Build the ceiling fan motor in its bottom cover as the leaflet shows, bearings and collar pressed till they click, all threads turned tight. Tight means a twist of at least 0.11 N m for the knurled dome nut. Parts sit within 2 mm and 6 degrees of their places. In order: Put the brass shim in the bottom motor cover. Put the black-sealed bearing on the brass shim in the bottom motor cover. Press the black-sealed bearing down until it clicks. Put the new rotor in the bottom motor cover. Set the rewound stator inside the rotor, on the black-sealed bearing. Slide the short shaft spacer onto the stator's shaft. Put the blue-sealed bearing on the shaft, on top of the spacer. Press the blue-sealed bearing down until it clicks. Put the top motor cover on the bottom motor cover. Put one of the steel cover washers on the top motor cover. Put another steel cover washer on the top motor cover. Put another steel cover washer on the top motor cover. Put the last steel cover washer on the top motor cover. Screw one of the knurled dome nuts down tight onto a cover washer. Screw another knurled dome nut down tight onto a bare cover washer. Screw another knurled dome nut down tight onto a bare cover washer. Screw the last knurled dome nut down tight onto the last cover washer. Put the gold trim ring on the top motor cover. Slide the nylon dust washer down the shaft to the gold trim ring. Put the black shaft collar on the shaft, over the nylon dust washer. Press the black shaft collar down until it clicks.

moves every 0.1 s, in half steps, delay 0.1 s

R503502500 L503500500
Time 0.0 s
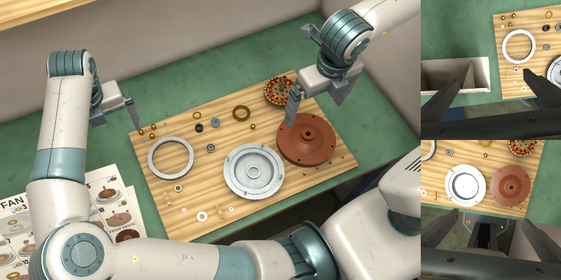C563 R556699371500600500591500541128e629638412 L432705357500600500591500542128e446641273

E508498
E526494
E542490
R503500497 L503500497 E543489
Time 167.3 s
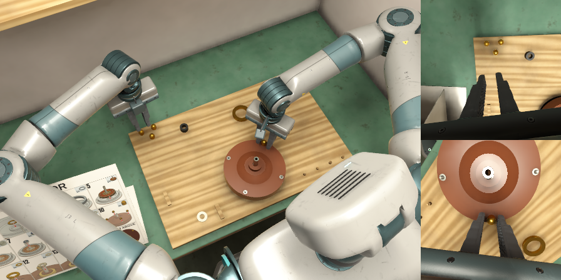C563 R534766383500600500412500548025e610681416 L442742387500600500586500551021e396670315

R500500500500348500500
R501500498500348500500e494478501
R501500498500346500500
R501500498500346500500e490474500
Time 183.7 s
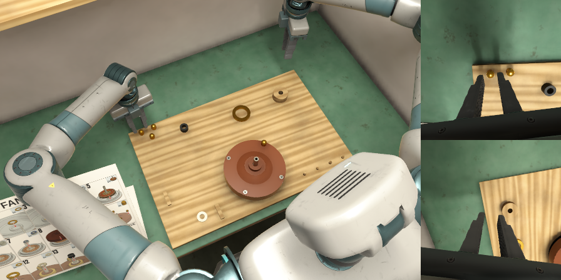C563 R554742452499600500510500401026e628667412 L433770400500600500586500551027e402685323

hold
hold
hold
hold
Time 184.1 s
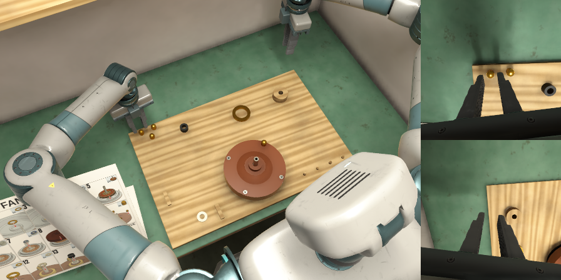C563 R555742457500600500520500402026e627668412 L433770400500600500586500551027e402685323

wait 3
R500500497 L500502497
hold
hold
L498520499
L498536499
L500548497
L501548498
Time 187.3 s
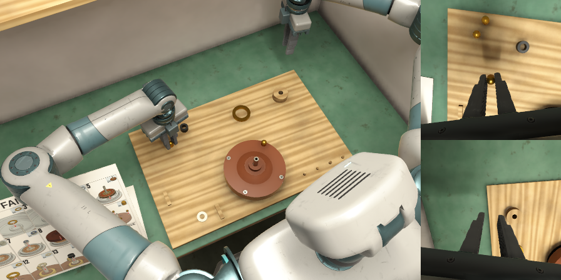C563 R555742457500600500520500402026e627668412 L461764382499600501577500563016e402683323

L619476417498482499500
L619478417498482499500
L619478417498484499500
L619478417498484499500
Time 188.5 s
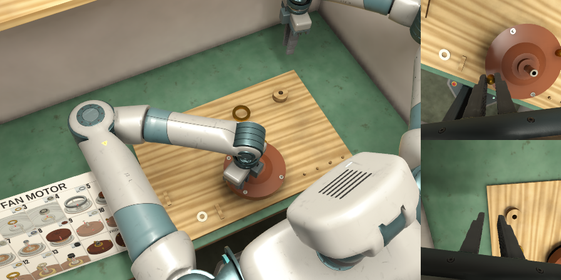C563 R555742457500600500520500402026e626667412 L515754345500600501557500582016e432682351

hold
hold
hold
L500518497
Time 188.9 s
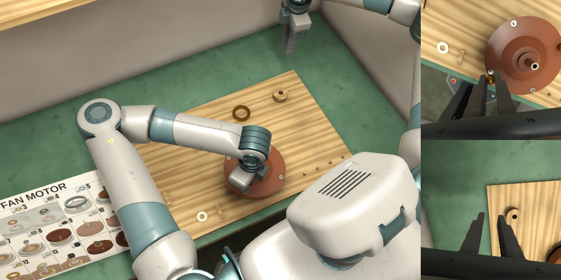C563 R555742457500600500520500402026e626667412 L518755344500600500556500583016e434683353

L500532497
L500542497
L500540497
L500534497
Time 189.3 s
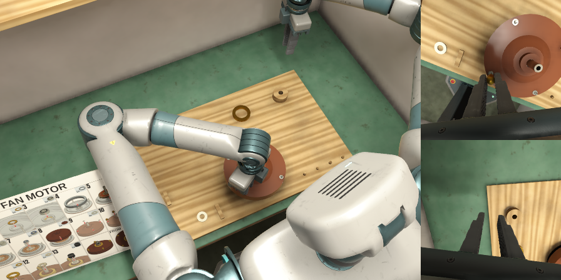C563 R555742457500600500520500402026e626667412 L518759343500600500556500583016e434686352

L500528497e501514498
L500524497
L498520499
L500514500
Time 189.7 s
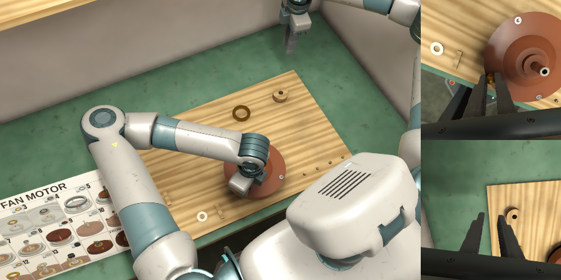C563 R555742457500600500520500402026e626667412 L518764343500600500556500583016e434689352

hold
hold
hold
L500504497500546500500
L500504497500594500500
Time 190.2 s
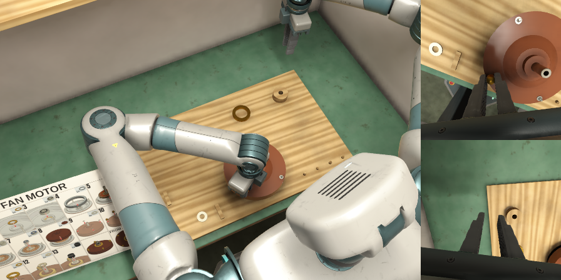C563 R555742457500600500520500402026e626667412 L518765344500600500556500583016e434690352

L500504497500632500500
L500504497500648500500
L500504497500652500500e505458506
L500504497500656500500
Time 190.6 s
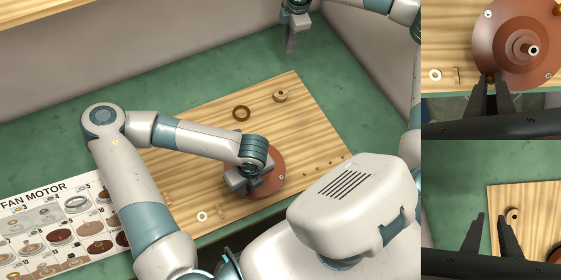C563 R555742457500600500520500402026e626667412 L518765344500600500592500540016e434686353

L500504497500656500500
L500504497500656500500
L500504497500656500500
L500504497502656501500
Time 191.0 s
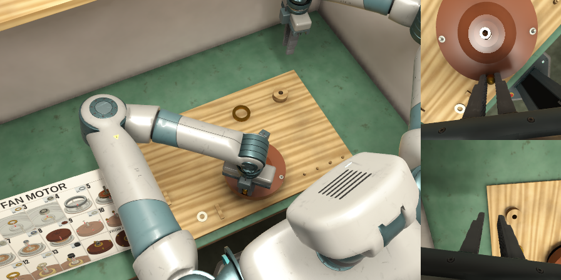C563 R555742457500600500520500402026e626667412 L518765344500600500591500459016e435680354

L500504497502656501500
L500502497502656501500e515456506
L500502497500654500500
L500502497502654501500
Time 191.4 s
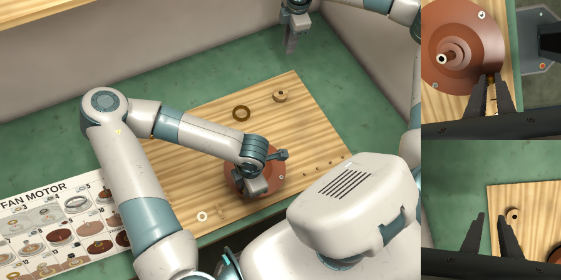C563 R555742457500600500520500402026e626667412 L518765344500600500540500408016e437674354

L500502497502654501500
L500502497502654501500
L500502497500654500500
L500502497500654500500
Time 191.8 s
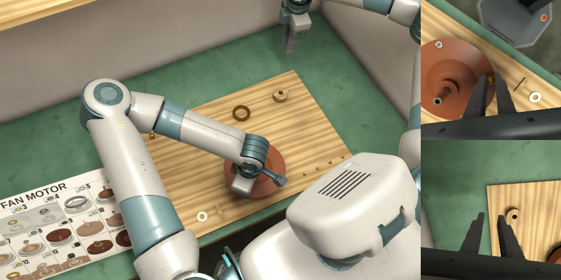C563 R555742457500600500520500402026e626667412 L518765343500600500449500414016e440668355

L500502497500654500500e520460503
L500502497500654500500
L500502497502656501500
L500502497500656500500
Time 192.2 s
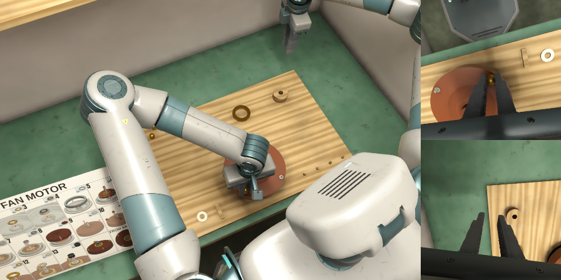C563 R555742457500600500520500402026e626667412 L518765343500600500405500470016e442661356

L500502497500654500500
L500502497500654500500
L500502497500654500500
L500502497500646500500
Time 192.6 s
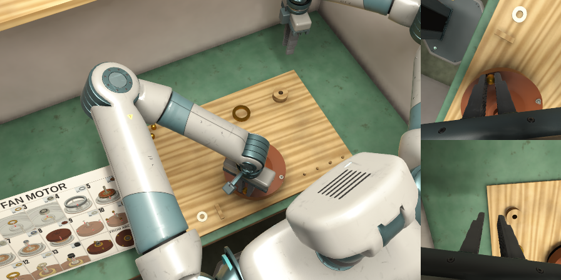C563 R555742457500600500520500402026e626667412 L518765343500600500420500559016e445656356

L500502497500608500500
hold
L500502497500526500500
hold
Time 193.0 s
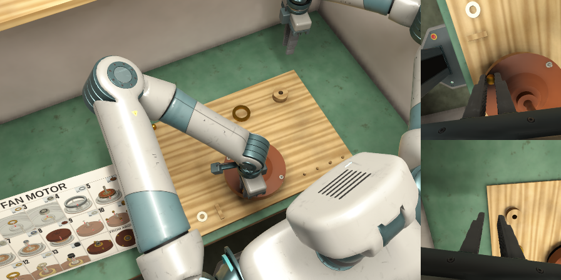C563 R555742457500600500520500402026e626667412 L518765343500600500472500596016e448652356

hold
hold
L500502497500456500510
L500502497500412500509
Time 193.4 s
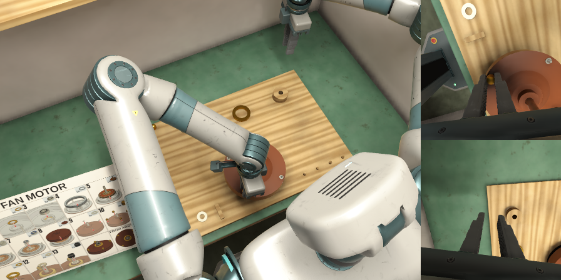C563 R555742457500600500520500402026e626667412 L518765343500600500475500597016e448652356

L501502498500376500500
L500502500502362501500e484528501
L501502498500356500500
L498502499502354501500
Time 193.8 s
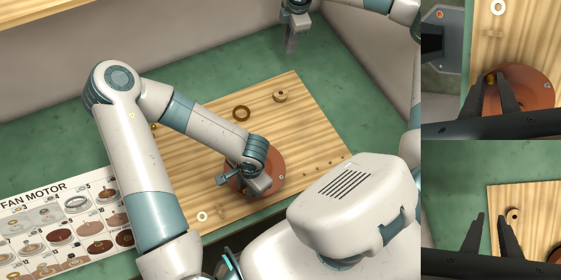C563 R555742457500600500520500402026e626667412 L518765343500600500429500571025e446655356

L500500497500354500500
L500502497500354500500
L500500497500354500500
L500502497500354500500
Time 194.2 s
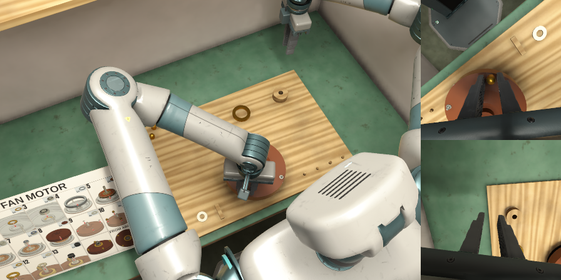C563 R555742457500600500520500402026e626667412 L518765343500600500400500499025e443660356

L498502499502354501500
L500502497502354501500
L500502497502354501500e484530498
L500502497500354500500
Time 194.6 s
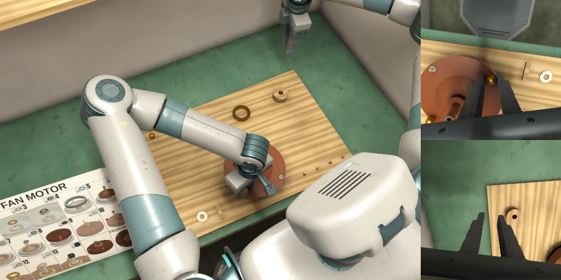C563 R555742457500600500520500402026e626667412 L518765344500600500430500428025e440666355

L500500497501354498500
L500502497500354500500
L500502497500354500500
L501502498500354500500
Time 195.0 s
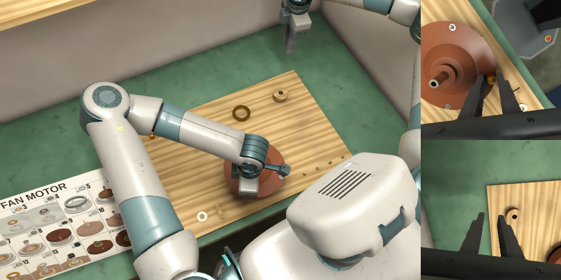C563 R555742457500600500520500402026e626667412 L518765343500600500503500400025e438672355

L501502498500354500500
L500500500500354500500e489532494
L498502499500354500500
L500500497500354500500
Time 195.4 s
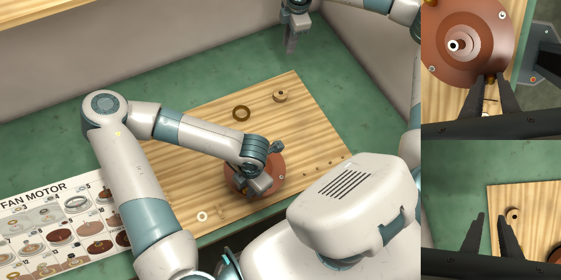C563 R555742457500600500520500402026e626667412 L518765343500600500573500432025e436678354

L500502497500354500500
L500502497500368500500
L500502497502444501500
L500502497502532501475e505486504
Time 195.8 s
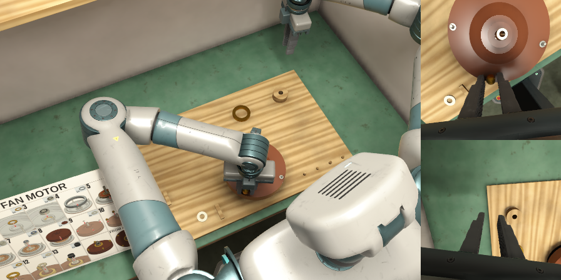C563 R555742457500600500520500402026e626667412 L518765344500600500600500503025e435683353

L500500497500604500500
L500500497500638500500
L500500497500650500500
L500500497500654500500
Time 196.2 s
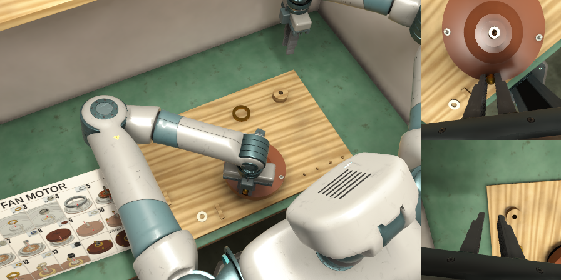C563 R555742457500600500520500402026e626667412 L518765343500600500598500482016e436681354

L500500497500654500500
L500500497500654500500e509458504
L500500497500654500500
L500500497500654500500
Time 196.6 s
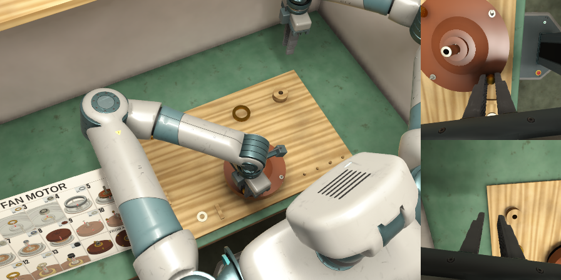C563 R555742457500600500520500402026e626667412 L518765343500600500544500410016e437675354

L500500497500654500500
L500500497500654500500
L500502497500654500500e515456504
L500502497500654500500
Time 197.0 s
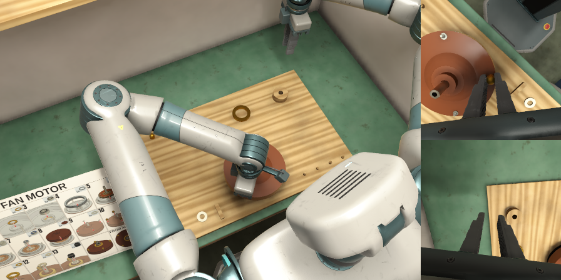C563 R555742457500600500520500402026e626667412 L518765344500600500463500407016e439669355

L500502497500654500500
L500502497500654500500
L500502497502654501500
L500502497502654501500
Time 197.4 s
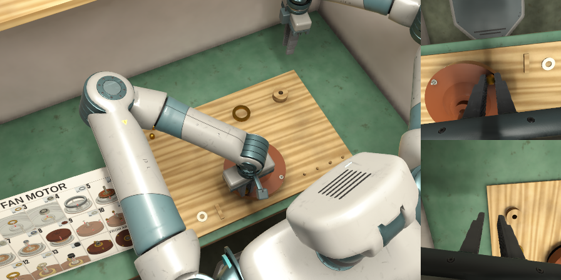C563 R555742457500600500520500402026e626667412 L518765344501600500406501465016e442663356

L500502497502654501500
L500502497499654502500
L500502497499654502500
L500502497500654503500
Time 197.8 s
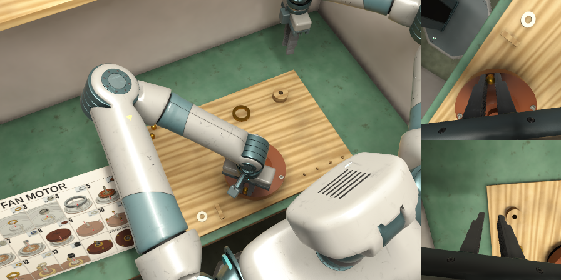C563 R555742457500600500520500402026e626667412 L518765344501600500411500546016e445657356

L500502497502654501500
L500502497500648500500
L500502497500608500500
L500502497500564500500
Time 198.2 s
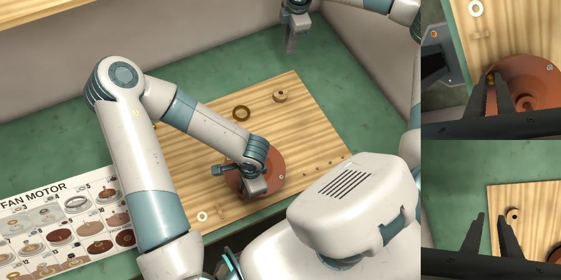C563 R555742457500600500520500402026e626667412 L518765344500600500474500597016e448651356

hold
hold
hold
hold
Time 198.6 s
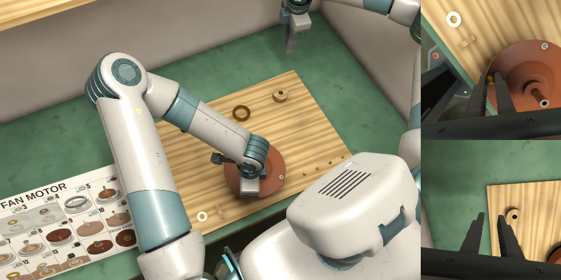C563 R555742457500600500520500402026e626667412 L518765343500600500502500600016e450650356

L500500497500454500510
L500500497500406500509
L500500497500368500500
L498502499500352500500
